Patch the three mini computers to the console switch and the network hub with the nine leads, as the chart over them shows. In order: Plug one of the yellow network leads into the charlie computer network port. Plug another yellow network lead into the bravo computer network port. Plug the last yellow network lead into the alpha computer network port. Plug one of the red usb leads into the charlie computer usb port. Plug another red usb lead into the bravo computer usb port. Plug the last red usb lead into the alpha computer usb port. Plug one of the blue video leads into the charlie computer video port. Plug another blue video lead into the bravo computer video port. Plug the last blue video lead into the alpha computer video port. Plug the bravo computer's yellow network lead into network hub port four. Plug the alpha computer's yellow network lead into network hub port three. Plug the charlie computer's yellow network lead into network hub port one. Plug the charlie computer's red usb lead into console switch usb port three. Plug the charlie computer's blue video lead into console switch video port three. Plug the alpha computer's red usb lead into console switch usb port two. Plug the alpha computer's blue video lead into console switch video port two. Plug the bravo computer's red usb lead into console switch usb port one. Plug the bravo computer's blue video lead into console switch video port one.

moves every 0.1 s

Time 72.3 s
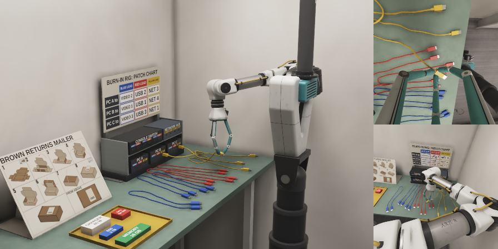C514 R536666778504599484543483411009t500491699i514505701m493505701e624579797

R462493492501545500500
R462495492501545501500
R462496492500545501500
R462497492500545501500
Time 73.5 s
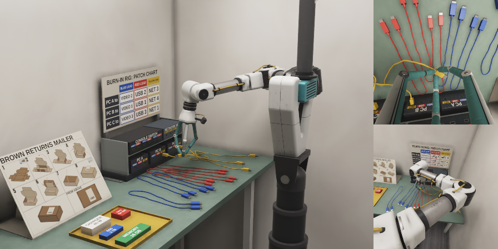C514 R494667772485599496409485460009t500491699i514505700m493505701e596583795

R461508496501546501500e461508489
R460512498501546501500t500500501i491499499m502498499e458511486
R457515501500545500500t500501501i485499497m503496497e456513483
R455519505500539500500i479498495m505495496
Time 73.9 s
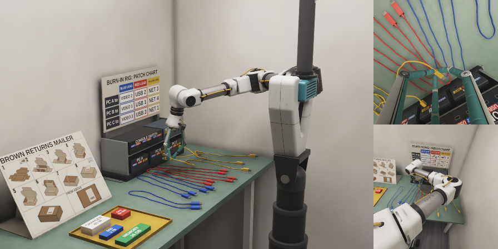C514 R480671773486599504402485513010t500490700i512507701m490503700e581587790

R454521510500531501500t500503500i475496493m510496495
R459520512500519501500i475494491m515497494
R466517513t500504498i476491490m522500493
R476511511
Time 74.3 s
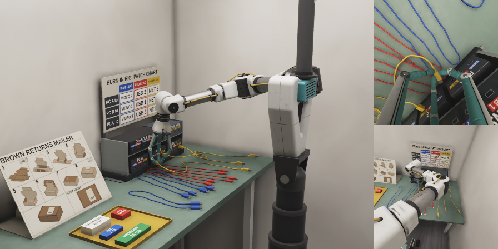C514 R466679778487599507407486534009t500491700i507510701m488500700e567591783

R485506507501501501500
R493501504
hold
hold
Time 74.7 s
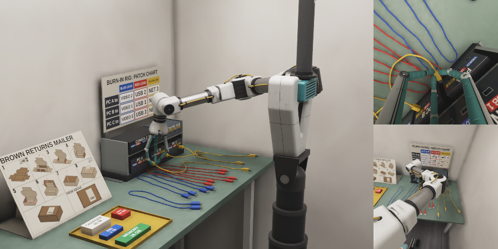C514 R463680780487599508407485535009t500491700i507510701m488500700e564593781

hold
hold
R500499498502495501500
R500500497503490502500
R500501497505485503500
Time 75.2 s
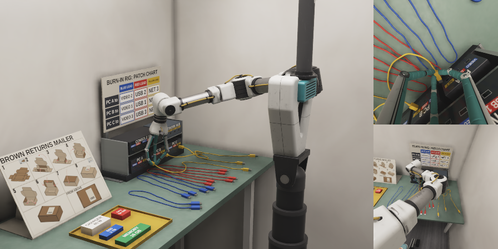C514 R463680779485598509405483528009t500491700i507510701m488500700e564593781

R500501497505482504500e507499505
R500501497506481505500
R500500498505481505500
R500500498504484505500
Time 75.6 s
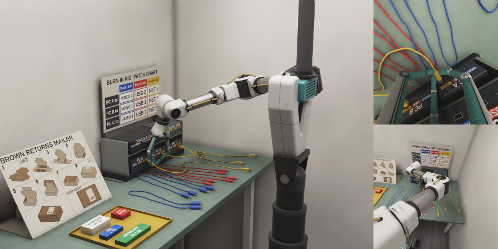C514 R462681779477597511403477505009t500491700i507510701m488500700e568592783

R500500498503487504500
hold
hold
hold
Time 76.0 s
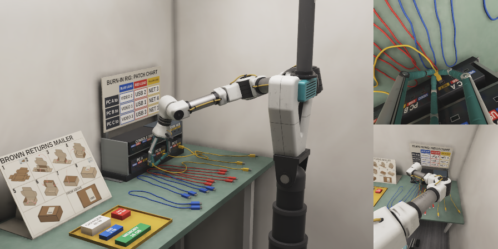C514 R462681779474596511404474496009t500491700i507510701m488500700e570593784

hold
R500498498500500499500
R500498497500500498500
R499497497499500497500
R499498497499500497500
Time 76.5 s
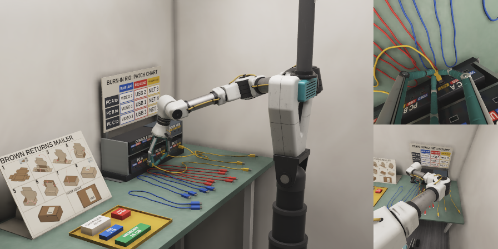C514 R461681778476597510403476496009t500491700i507510701m488500700e569593784

R498498498
R497498500
R496498500
R496498501501500500500
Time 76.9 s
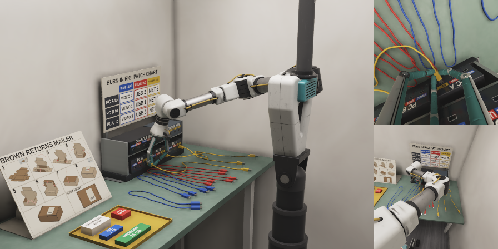C514 R460681779477597509403477496009t500491700i507510701m488500700e567592783

R497498501503500504500
R498497501505500507500
R499497500504500507500t500501500i500494498m508504500
Rt500503499i499491496m513507499
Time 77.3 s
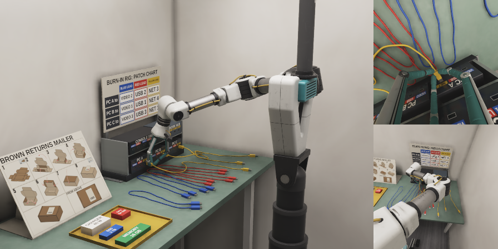C514 R460680779471595513404472495011t500489700i511507701m489500700e569593784

R498498499501500502500t500505499i497489495m518510499
Rt500507498i491488493m521510496
Rt500504499i481489492m520506495
R501498499t500499500i473497492m514497493
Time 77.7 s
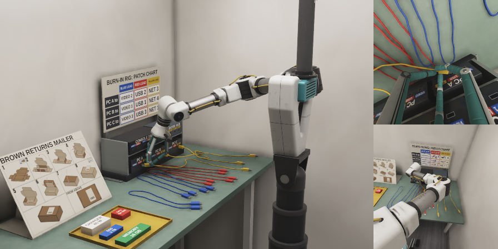C514 R459680779470595514404471495009t500496698i511492696m504515700e570593784

hold
Ri497516504m485487501
R501498500t500496501i497514503m477492504
Ri497513503m473494505
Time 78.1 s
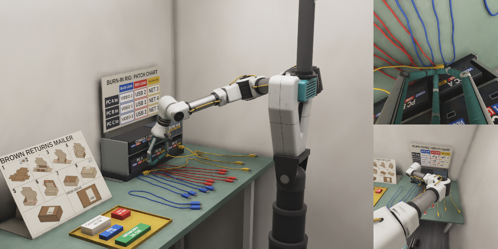C514 R459680780470595514404471495005t500492699i507505699m490503700e570593784

Rm491497502
Ri501499500m505500499
Rm512501498
hold
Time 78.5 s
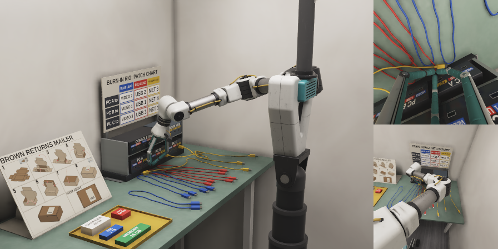C514 R459680780470595514404471495005t500492699i508504699m492503700e570593784

hold
Rt500497500i510506500m496503500
hold
Rt500498500m496503500
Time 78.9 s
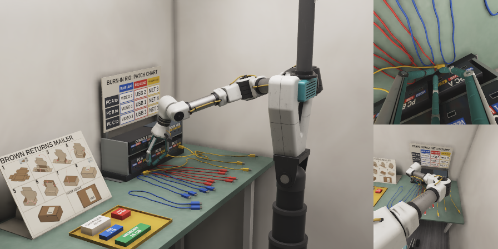C514 R459680780470595514404471495015t500489699i516509699m489506700e570593784

hold
hold
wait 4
R506495496
R513490492
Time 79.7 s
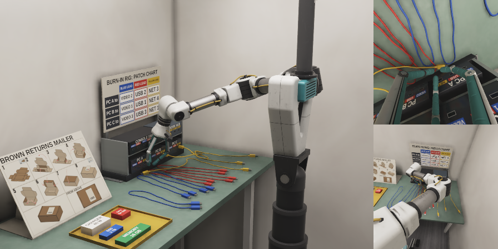C514 R460680780470595514404471495017t500489699i518510699m489506699e570593784

R524479485500500499500
R534468479499500497500
R543457473496499491500
R548449471493499486500e514469511
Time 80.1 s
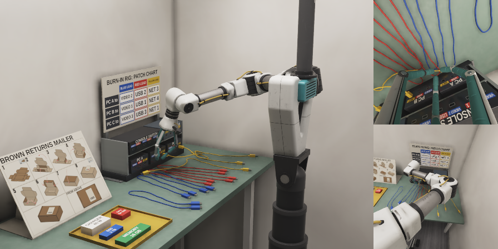C514 R472669773475596511403476495017t500489699i518510699m489506699e577589789

R549445470492499482500e508464508
R548445470492499481500
R543451473493499483500
R536458477494499487500
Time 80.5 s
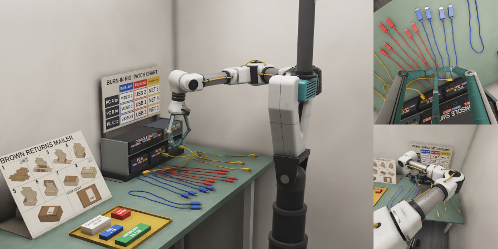C514 R489652763494600503400494496017t500489699i518510699m489506699e580578791

R525469483496499491500
R517479489
R509489494
hold
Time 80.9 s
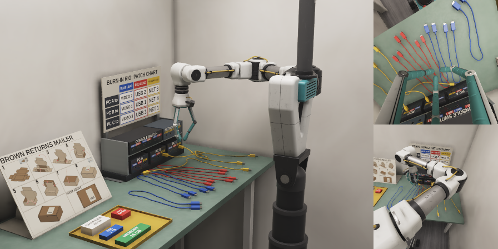C514 R495645759500600500400500495017t500489699i518510699m489506699e581574791

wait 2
R500499498
hold
R500499497
R500500497
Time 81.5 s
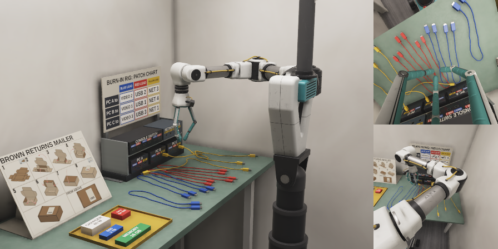C514 R495645759500600500400500495017t500489699i518510699m489506699e581574791

hold
hold
hold
Rt500514496i507504500m488507500
Rt500526489m483510502
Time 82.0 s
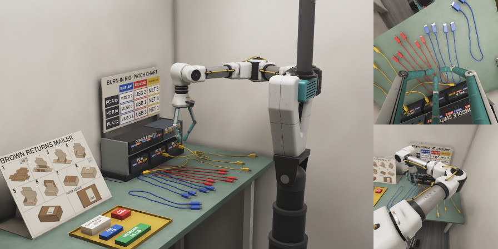C514 R495645759500600500400500495018t500492699i519511699m486508700e581574791

Rt500525488m476514504
Rt500518491m476514503
Rm475514501
Rm475514499
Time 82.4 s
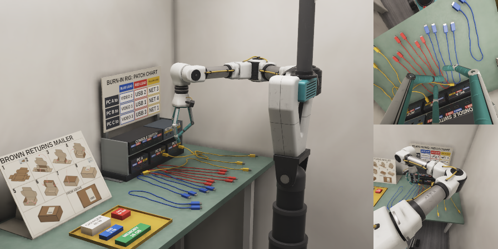C514 R495645759500600500400500495054t500521686i524514700m455526703e581574791

Rm478513498
Rm483510498
Rm487508499
Rm490506499
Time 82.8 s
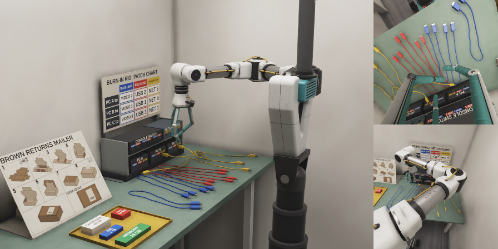C514 R495645759500600500400500495074t500522686i524514700m430540701e581574791

Rm491505499
Rm491505498
Rm492505499
Rm495503499
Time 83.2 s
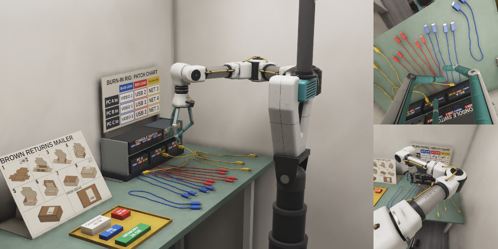C514 R495645759500600500400500495084t500522686i524514700m418547700e581574791

R499502499
R496506501500499500500
R492515503499496501500
R488522506498493501500
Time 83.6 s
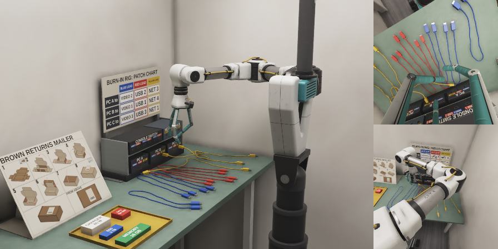C514 R494647760500600500400500494085t500522686i524514700m416548699e580575791

R485530508497488502500
R482535510496485503500
R480537511496483504500e493518496
R480538512495482503500e492517495
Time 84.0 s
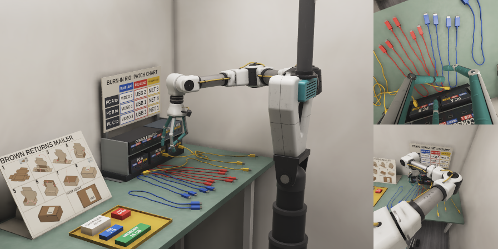C514 R488659763498600495403497478085t500522686i524514700m416548699e578581790

R479538512495482503500e489517493
R479537512495482503500
R479537511496484503500
R480535511496487502500
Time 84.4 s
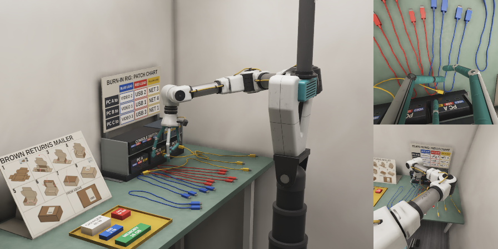C514 R480672767497599488410492458085t500522686i524514700m416548699e573587787

R482531510498492501500
R485525508499496501500
R489517505
R494511503
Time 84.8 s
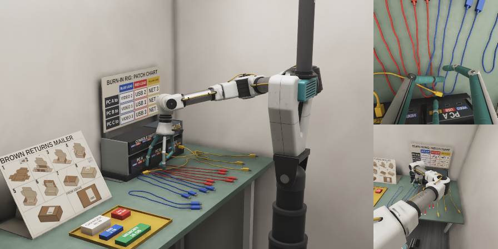C514 R474682770497599485413490452085t500522686i524514700m416548699e568592783

hold
hold
R500499499
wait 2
R501500499500500501500
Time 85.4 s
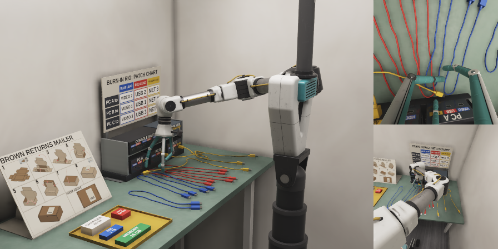C514 R474684771496599485413490452085t500522686i524514700m417548700e567593782

R501502499500500504500
R502504499499500506500
R503505499498500507500
R503506499498500507500
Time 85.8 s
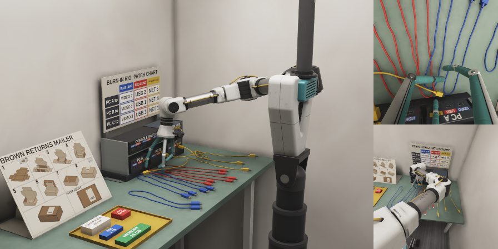C514 R474685771491598484414485452085t500522686i524514700m417548700e571594784

R503506499498500507500
R502506499498500506500
R502506499
R501507498499500502500
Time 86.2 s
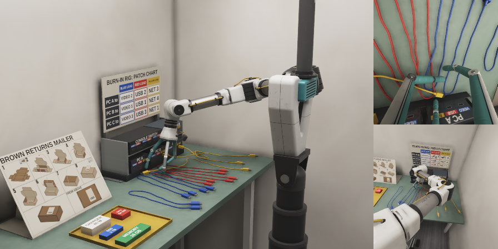C514 R474688771484597482415477452085t500522686i524514700m417548700e575597786

R500506499
R500506499
R501505499
hold
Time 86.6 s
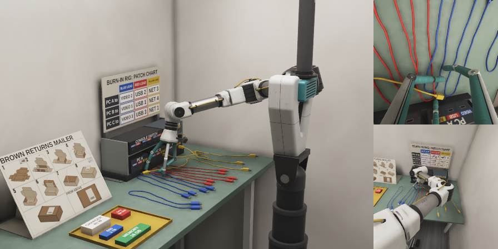C514 R474690771484597482415477453085t500522686i524514700m417548700e576598786

hold
hold
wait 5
R502499498
R504499496e503497502
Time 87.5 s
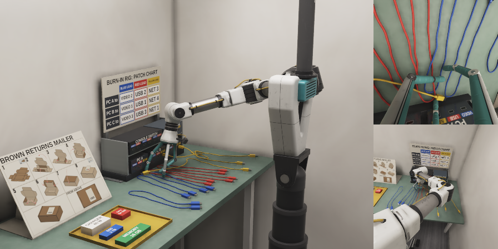C514 R474691770484597482415477453085t500522686i524514700m417548700e576598786

R507499494
R508498492
R509498490
R509498490
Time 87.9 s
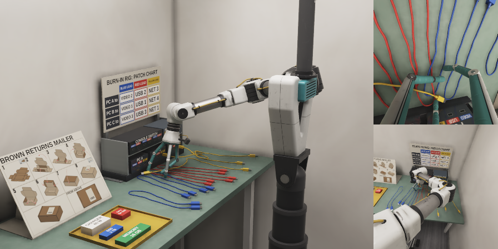C514 R477691768483597482415477453085t500522686i524514700m416548699e578597787

R509499489
R509499490
R509499489
R509499490m501500501
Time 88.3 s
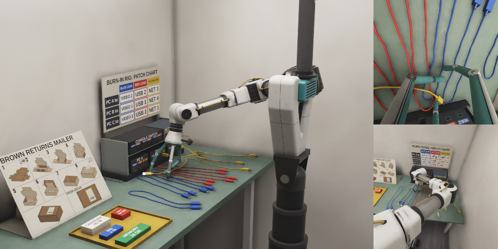C514 R480690765483597482415477453086t500522686i524514700m415549699e580597788

R507499491m502499501
R505500494500500500500m504498502
Rm506496502
R501499498m507496502
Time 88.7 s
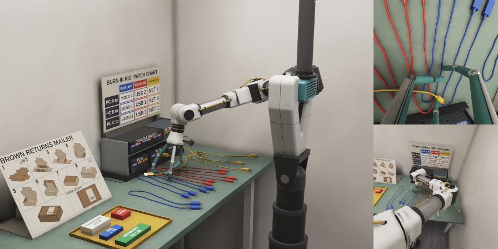C514 R481691764483597482415476453084t500522686i524514700m417548700e582598788

Rm507495502
Rm504497501
Rm500500499
Rm495504498
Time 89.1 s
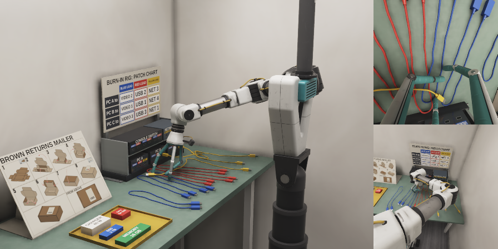C514 R481691763483597482415476453082t500522686i524514700m420545700e582598788

Rm491507497
Rm492506498
Rm499501500
Rm503498501
